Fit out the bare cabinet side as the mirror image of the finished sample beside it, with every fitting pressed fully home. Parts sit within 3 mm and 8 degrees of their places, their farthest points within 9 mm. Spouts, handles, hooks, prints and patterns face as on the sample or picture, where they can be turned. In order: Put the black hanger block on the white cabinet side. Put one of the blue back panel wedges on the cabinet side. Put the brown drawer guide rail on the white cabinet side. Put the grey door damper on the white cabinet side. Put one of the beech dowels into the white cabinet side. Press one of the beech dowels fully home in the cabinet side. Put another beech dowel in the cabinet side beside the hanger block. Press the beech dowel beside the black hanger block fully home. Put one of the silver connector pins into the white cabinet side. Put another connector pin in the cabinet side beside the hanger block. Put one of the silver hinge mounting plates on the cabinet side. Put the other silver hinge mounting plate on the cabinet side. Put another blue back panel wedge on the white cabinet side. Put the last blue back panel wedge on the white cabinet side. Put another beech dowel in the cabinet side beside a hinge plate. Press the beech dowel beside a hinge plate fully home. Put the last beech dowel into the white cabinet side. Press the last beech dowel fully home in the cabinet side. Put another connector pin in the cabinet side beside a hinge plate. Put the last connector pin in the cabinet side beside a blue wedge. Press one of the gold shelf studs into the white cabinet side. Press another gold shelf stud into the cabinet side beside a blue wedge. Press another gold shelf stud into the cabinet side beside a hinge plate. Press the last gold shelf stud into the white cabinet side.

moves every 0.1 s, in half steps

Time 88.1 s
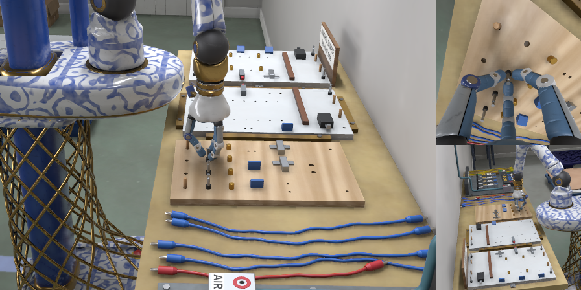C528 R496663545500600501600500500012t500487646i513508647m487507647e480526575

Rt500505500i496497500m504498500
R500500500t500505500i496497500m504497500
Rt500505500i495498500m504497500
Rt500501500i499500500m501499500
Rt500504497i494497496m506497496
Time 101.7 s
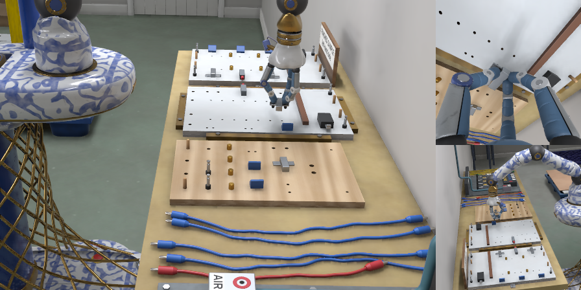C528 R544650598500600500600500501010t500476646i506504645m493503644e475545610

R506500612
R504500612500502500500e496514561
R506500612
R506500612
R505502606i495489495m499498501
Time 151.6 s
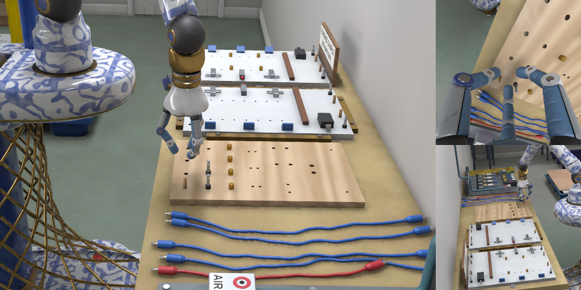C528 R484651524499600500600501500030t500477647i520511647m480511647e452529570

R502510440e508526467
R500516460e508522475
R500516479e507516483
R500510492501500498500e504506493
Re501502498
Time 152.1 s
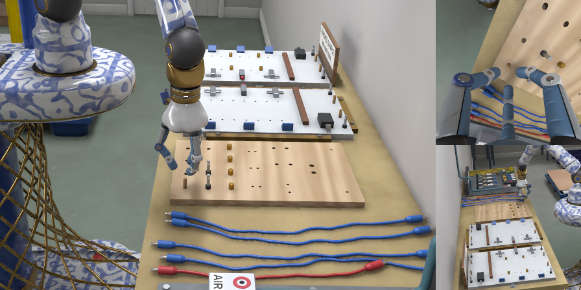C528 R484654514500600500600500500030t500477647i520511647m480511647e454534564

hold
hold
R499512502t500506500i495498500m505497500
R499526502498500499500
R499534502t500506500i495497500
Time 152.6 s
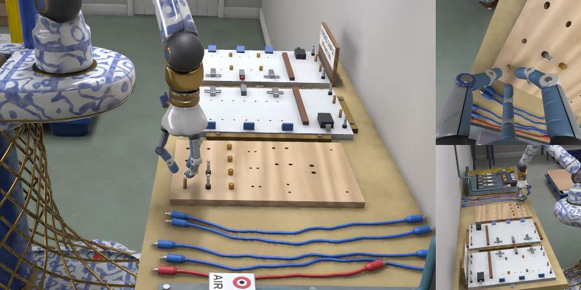C528 R484656514500600500600500500023t500481647i517510647m483510647e455535563

R499534502t500506500i495497500m505497500
R499530502t500505500i495497500m505497500
R500522500t500506500i495497500m505497500
R502510501t500506500i495497500m505497500
Rt500506500i495497500m505497500
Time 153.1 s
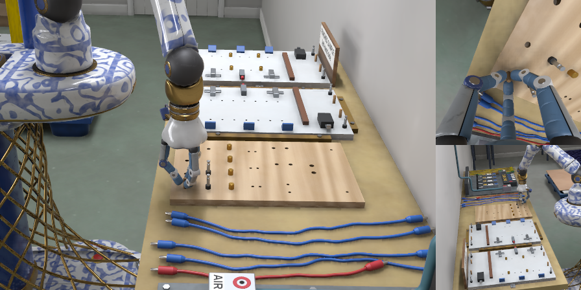C528 R484663515500600500600500500007t500489647i510506647m489506647e457539561

Rt500506500i495497500m505497500
Rt500503498i496498497m504498497
Rt500506496i491495494m509495494
Rt500510494i487492491m513492491
Rt500510494
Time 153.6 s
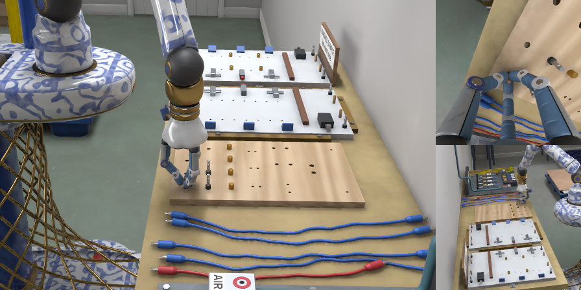C528 R484663515500600500600500500003t500492647i509505647m491505647e457539561

hold
R500498500
R500488500
R499476502
R498458506
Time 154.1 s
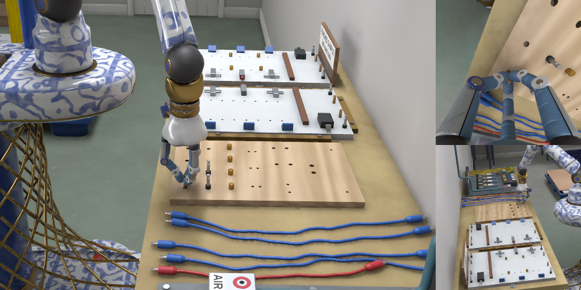C528 R484661515500600500600500500003t500492646i509505647m491505647e456537562

R499446516
R499446544
R499454571
R501470594
R500484604499500502500
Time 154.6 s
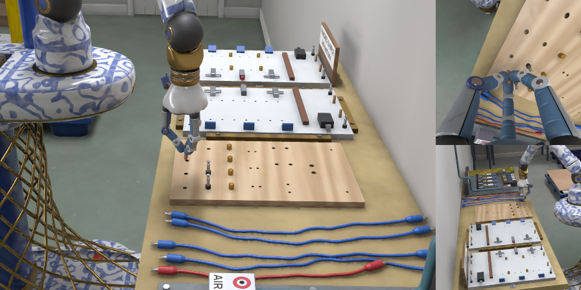C528 R484649528501600499600499500003t500492646i509505647m491505647e451526573

R500496609
R500500611
R500500611
R500500609
R500500609
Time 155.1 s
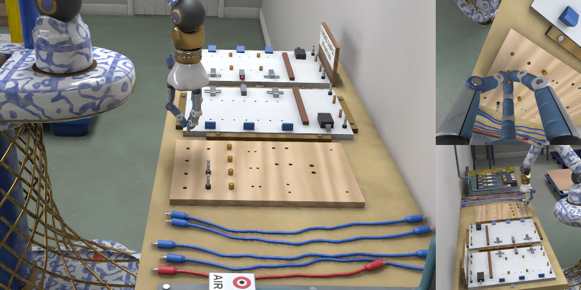C528 R484648557500600499600500500003t500492646i509505647m491505647e448520589

R500500609
R498500608
R500500609t500509495i487494492
R500500609
R500502609
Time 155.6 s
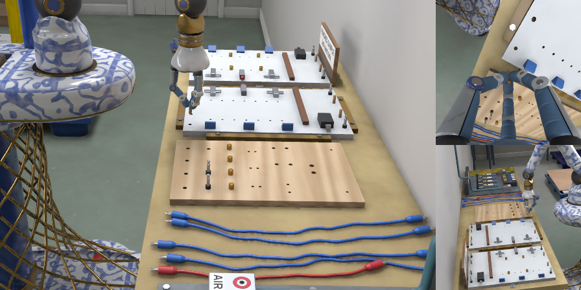C528 R485648586500600499600500500003t500492646i508505646m491505647e444517602

R499504600
R500508590e500504548
R500520569
R499530550
R501532525502502501500
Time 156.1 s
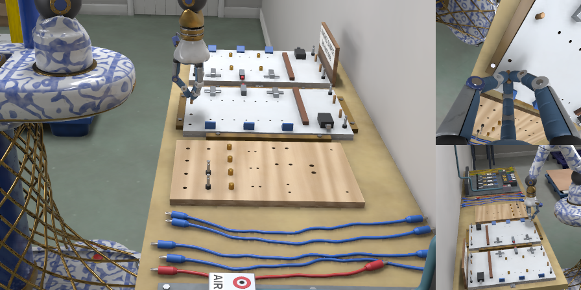C528 R485653607500600499600500500002t500492646i508505646m491505647e446518613

R500526508
R500514500
hold
hold
R498510499498500493500
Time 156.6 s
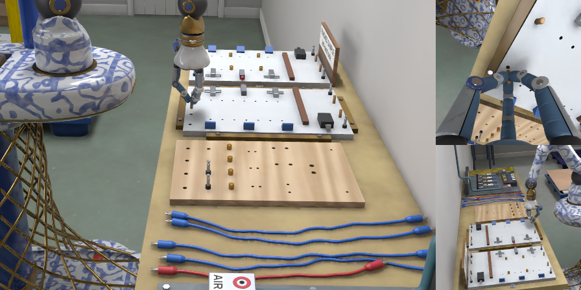C528 R484656608500600500600500499002t500492646i508505646m491505647e449520614

R494520500497500489500
R494520500498500491500
R498514499m513493492
R501512498
R500512500
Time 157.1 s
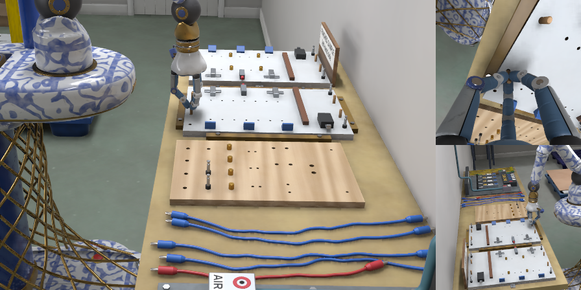C528 R484660608505600498600495499002t500492646i508505646m491505647e452522613

hold
hold
R500504500
hold
Rt500506497i491495495m510495494
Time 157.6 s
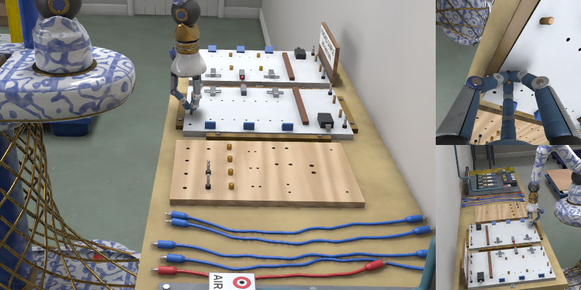C528 R484661608506600498600494499004t500491646i509505646m491505646e452522613

Rt500502499i497498498m503498498
Rt500499500i501500500m499500500
Rt500499500i501501500m499501500
Rt500498500i501501500m499501500
Rt500498500i502501500m498501500
Rt500496500i503502500m497502500
hold
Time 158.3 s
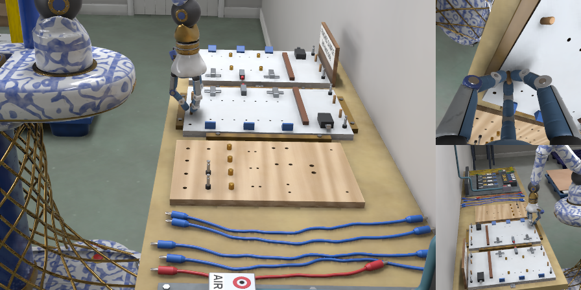C528 R484662608505600498600495499011t500487646i512507646m488507647e453523613

Rt500497500
Rt500498500
R500498500
R502488499501500502500
R504478499503500505500
R509472498502500507500
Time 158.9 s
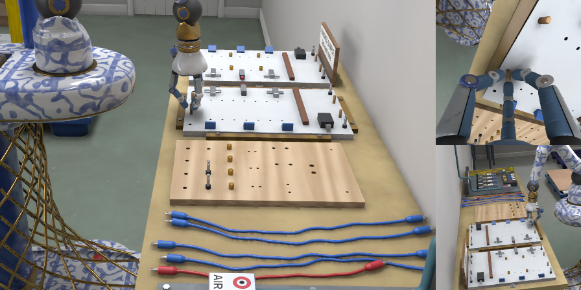C528 R484659608504600499600496499014t500485646i513508647m487508647e451521613

R513472498500500506500
R509482498500498506500
hold
R500500500500500500500
R500500500
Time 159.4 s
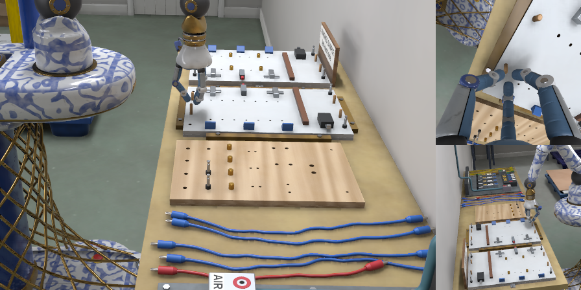C528 R486656607500600500600500500015t500485646i513508647m487508647e449520613

hold
Rt500502500i498498500m502498500
Rt500505500i496497500m504497500
Ri496497500m504497500
Rt500505500i495497500m505498500
